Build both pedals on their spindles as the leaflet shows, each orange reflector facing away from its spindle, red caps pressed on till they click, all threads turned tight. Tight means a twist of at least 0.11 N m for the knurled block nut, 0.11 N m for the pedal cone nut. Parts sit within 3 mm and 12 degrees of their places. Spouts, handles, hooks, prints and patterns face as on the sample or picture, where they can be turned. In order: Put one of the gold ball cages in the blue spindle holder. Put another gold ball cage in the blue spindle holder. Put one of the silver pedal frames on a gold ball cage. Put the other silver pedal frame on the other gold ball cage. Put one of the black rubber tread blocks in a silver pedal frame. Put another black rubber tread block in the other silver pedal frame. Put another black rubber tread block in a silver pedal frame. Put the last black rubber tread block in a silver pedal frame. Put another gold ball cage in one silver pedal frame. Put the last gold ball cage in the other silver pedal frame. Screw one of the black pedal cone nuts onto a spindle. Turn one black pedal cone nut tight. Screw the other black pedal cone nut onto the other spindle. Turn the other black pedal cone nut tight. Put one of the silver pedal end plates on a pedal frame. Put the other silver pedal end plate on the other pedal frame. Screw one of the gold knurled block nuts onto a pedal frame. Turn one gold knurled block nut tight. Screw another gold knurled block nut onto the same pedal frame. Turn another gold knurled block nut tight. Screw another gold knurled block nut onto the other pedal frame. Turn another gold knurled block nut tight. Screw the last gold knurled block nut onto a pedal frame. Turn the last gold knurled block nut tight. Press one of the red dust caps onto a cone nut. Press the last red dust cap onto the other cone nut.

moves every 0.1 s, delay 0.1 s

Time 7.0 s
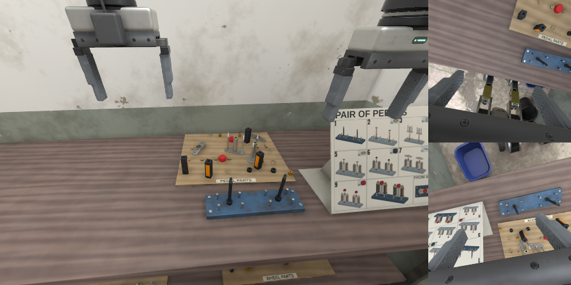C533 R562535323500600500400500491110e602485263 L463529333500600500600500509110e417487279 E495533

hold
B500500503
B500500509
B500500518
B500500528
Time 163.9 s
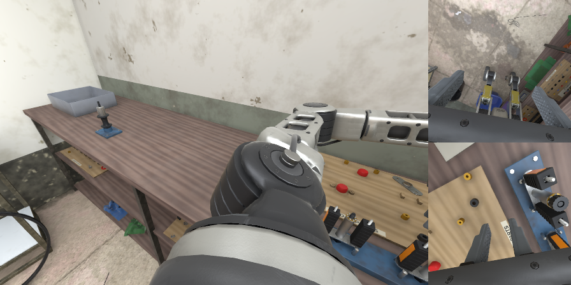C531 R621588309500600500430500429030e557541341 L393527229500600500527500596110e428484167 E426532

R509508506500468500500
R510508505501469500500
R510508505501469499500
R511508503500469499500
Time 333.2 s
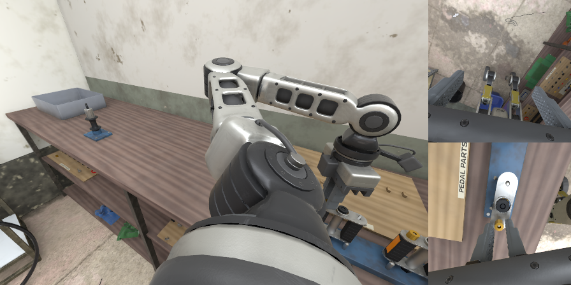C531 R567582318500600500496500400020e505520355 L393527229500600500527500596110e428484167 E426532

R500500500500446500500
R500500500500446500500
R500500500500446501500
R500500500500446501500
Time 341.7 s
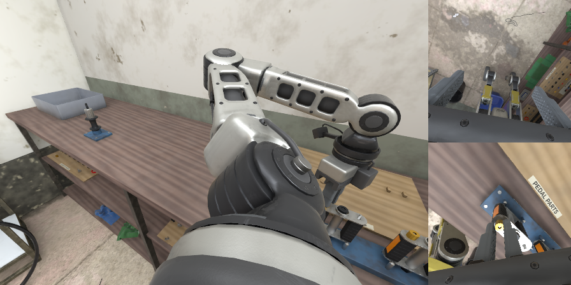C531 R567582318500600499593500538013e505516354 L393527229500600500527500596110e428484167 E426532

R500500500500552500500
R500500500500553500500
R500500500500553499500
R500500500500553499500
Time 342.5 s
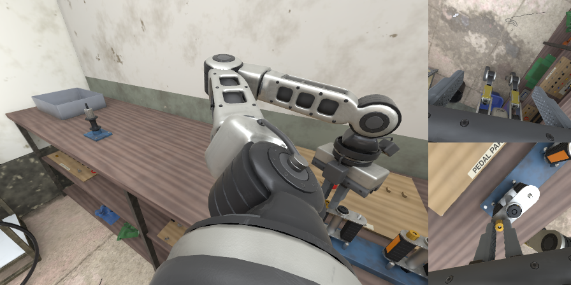C531 R567582318500600500525500403013e505519355 L393527229500600500527500596110e428484167 E426532

R500500500500553500500
R500500500500553500500
R500500500500553500500
R500500500500552500500
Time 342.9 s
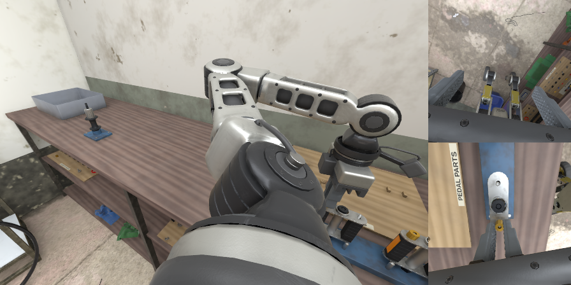C531 R567582318500600500456500410013e505521355 L393527229500600500527500596110e428484167 E426532

R499500500500552500500
R499500500500553500500
R500500500500553500500
R500500500500553501500
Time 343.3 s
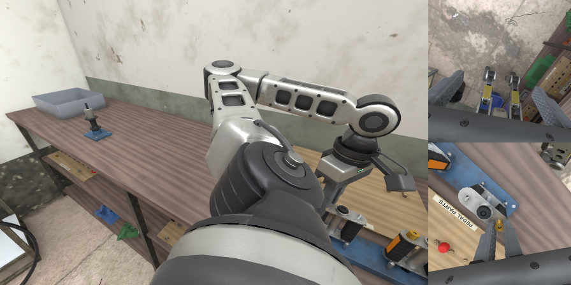C531 R567582318500600500405500469013e505522355 L393527229500600500527500596110e428484167 E426532

R500500500500552501500
R499500500499552500500
R499500500499553500500
R500500500500553500500
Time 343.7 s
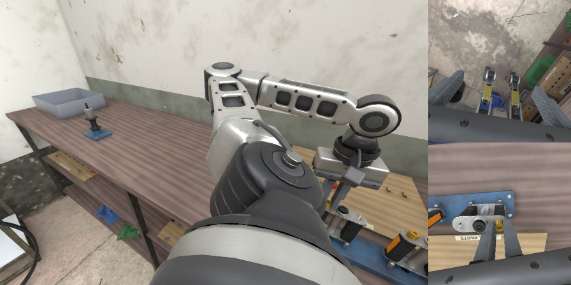C531 R567582318500600499416501555014e505523355 L393527229500600500527500596110e428484167 E426532

R500500500500553500500
R500500500500553500500
R500500500500550500500
R500500499500532500500
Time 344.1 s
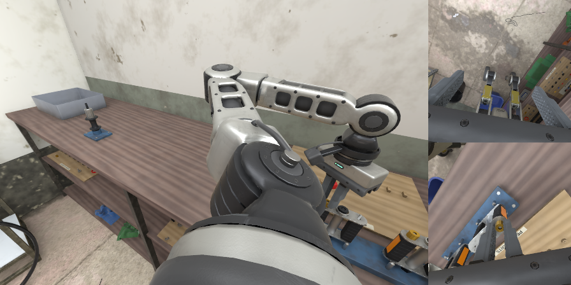C531 R567582319499600500481500598014e505524355 L393527229500600500527500596110e428484167 E426532

hold
hold
hold
R501500500499500499510
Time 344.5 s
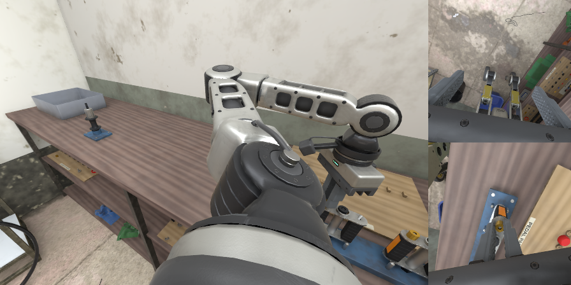C531 R567582318499600500499500600014e505524355 L393527229500600500527500596110e428484167 E426532

R500500500499500499506
R500500500500500500500
hold
hold
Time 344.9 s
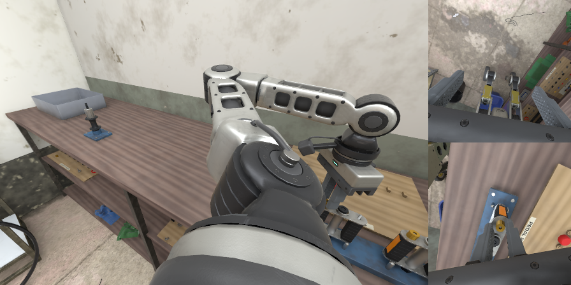C531 R567582318500600500499500600020e505524355 L393527229500600500527500596110e428484167 E426532

hold
R504491502500492500500
R508483504500484499500
R512487505500476499500
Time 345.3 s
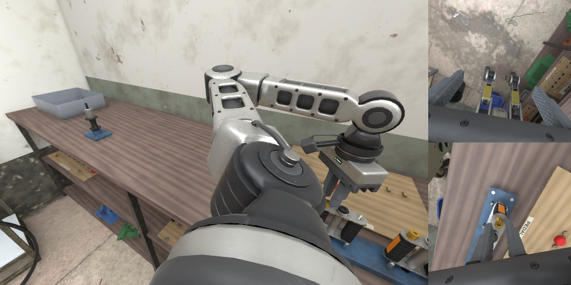C531 R568579319500600500491500600020e506524356 L393527229500600500527500596110e428484167 E426532

R515495506500471499500
R516499507501468498500
R516501507501468498500
R516502507501468499500
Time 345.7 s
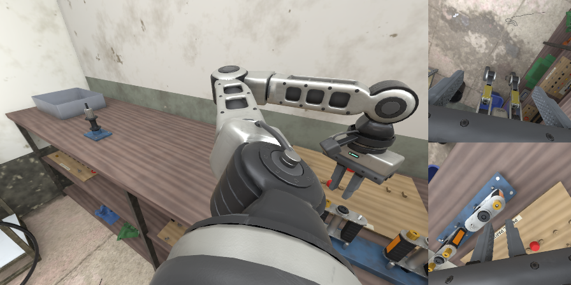C531 R574577322502600501448500586020e509524356 L393527229500600500527500596110e428484167 E426532

R517503507502468499500
R517504507502468499500
R516504506502468499500
R516504506502468499500
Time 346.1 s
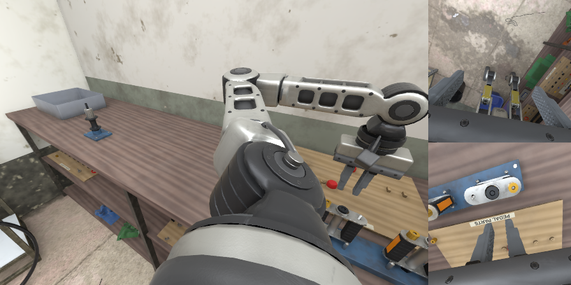C531 R583579325502600505411499546020e518526356 L393527229500600500527500596110e428484167 E426532

R516504506502468499500
R516505505502468499500
R516505505502468499503
R516505505502467500500
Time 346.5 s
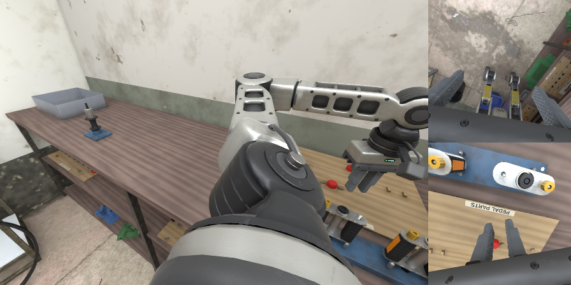C531 R589581327500600508400500504020e524528355 L393527229500600500527500596110e428484167 E426532

R516505504501467500500
R516505503501468500500
R516505503502468501500
R516505502502468501500
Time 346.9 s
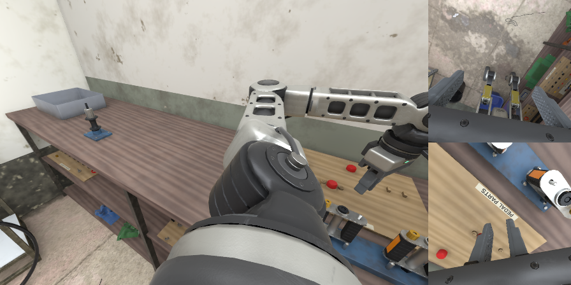C531 R596583329495599509410499456023e532532354 L393527229500600500527500596110e428484167 E426532

R516505501502468501500
R516505500502468501500
R516505499501468501500
R516505498501468501500
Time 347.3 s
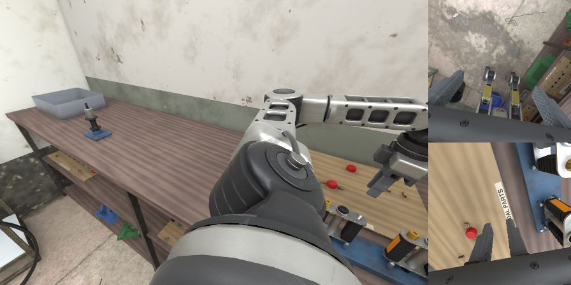C531 R604585329488599507447499415023e543537350 L393527229500600500527500596110e428484167 E426532

R516506498501468501500
R517506497501468502500
R517505496501468502500
R516505494500468501500
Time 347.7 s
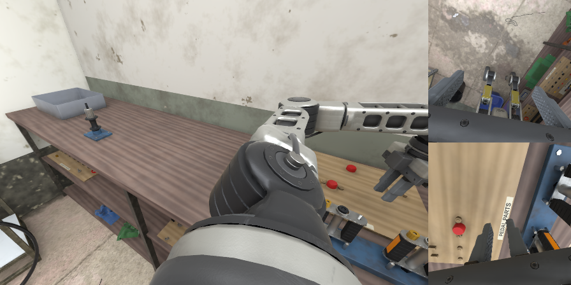C531 R612588328483599500494499400023e552541345 L394527229500600500527500596110e428484167 E426532

R516505494500468501500
R516505493500468502500
R516505492500468502500
R516505491500468501500
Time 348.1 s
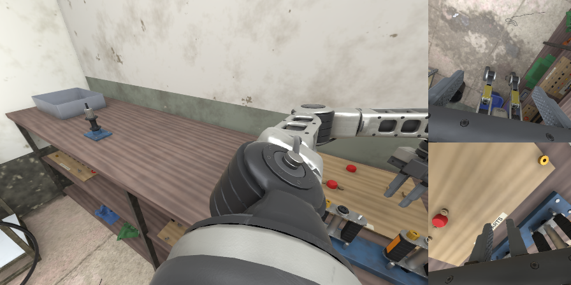C531 R618590325482598492537500407023e556542342 L393527229500600500527500596110e428484167 E426532

R516505491499468501500
R516506490499468501500
R516506489499468501503
R515506489499469501500
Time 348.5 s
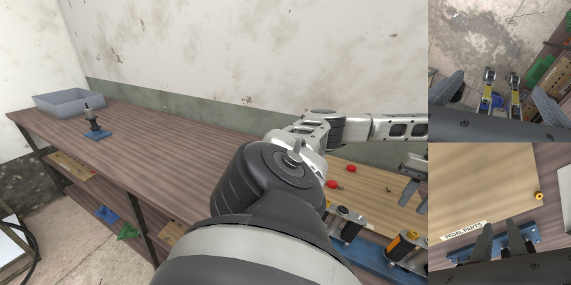C531 R626592320487597482580500441026e562544337 L393527229500600500527500596110e428484167 E426532

R515506489499468501500
R515507488499468501500
R514507487499468500500
R514507487498468500500
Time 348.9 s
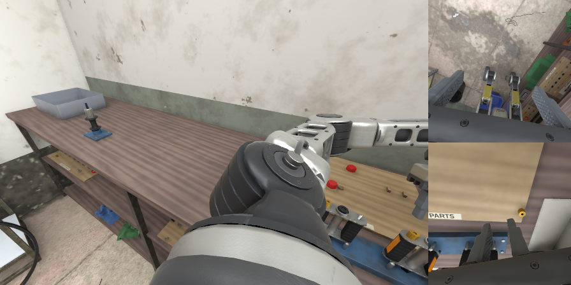C531 R632595315496597476599500485026e563546336 L394527229500600500527500596110e428484167 E426532

R514507487498468500500
R514509487498468500500
R513511488499469499500
R510512490499475499500
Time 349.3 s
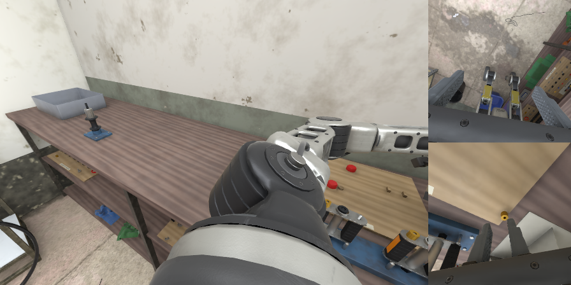C531 R638599310507596474596500528026e563547336 L393527229500600500527500596110e428484167 E426532

R506511493499483500500
R503506497499491500500
R501502499
hold
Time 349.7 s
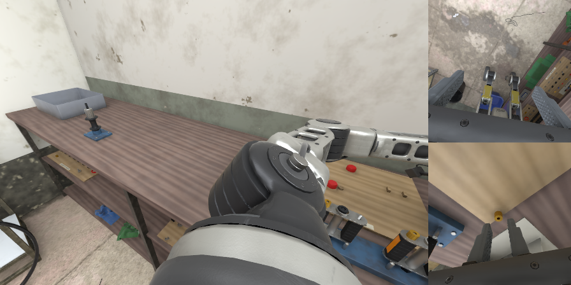C531 R640602307513596475588501548026e562549336 L393527229500600500527500596110e428484167 E426532

hold
R500509499
R500517499
R500516499
R500511500
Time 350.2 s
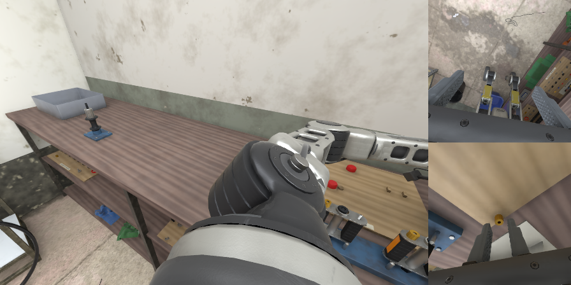C531 R640606307513596475588501548026e563550335 L393527229500600500527500596110e428484167 E426532

hold
hold
R500500500501500500482
hold
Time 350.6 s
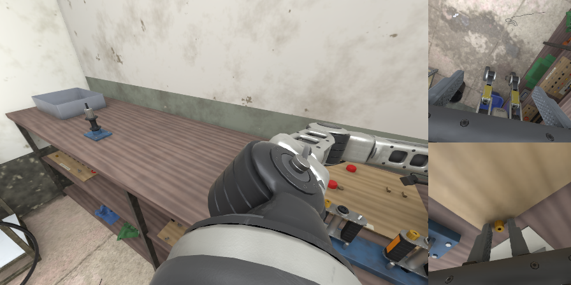C531 R640609307513596475588501548026e563551335 L393527229500600500527500596110e428484167 E426532

R500500500500500500500
hold
hold
hold
R496486501
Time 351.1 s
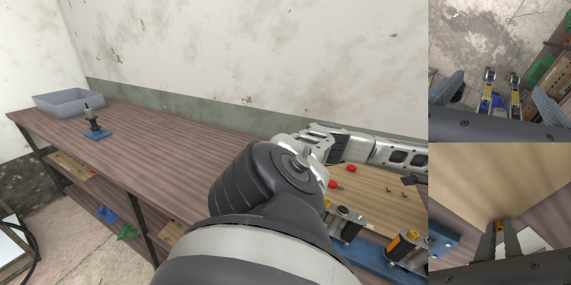C531 R640609307513596476588500548014e563551335 L393527229500600500527500596110e428484167 E426532

R491471501
R480466501500501500500
R468469502
R461472503
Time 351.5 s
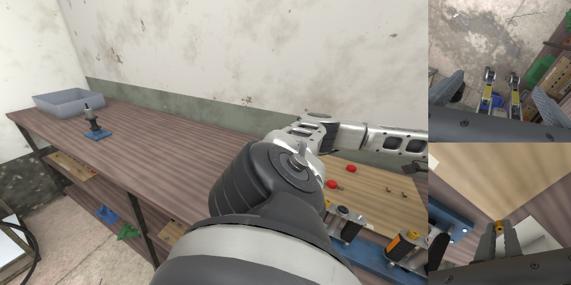C531 R632596308513596476588500547014e555545342 L393527229500600500527500596110e428484167 E426532

R458475502499501500500
R457478502499502501500
R457479503500502501500
R457479503500502501500
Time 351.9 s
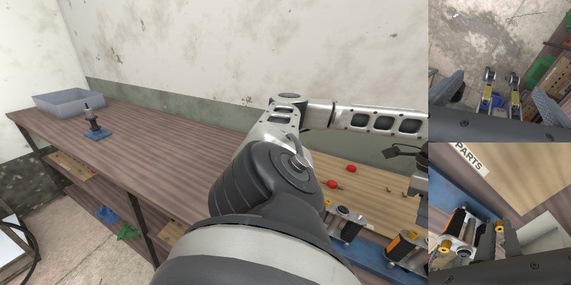C531 R615587309513596475589500546014e544538350 L393527229500600500527500596110e428484167 E426532

R457479502
R458481502499501500500
R459482502499502500500
R461485502
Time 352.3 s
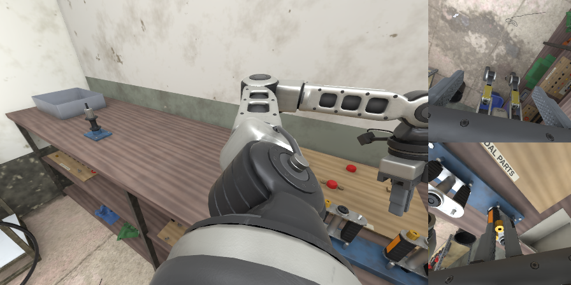C531 R594577310513596475590499544014e523527356 L393527229500600500527500596110e428484167 E426532

R464488502500501501500
R471495502500501501500
R480502501
R490504500
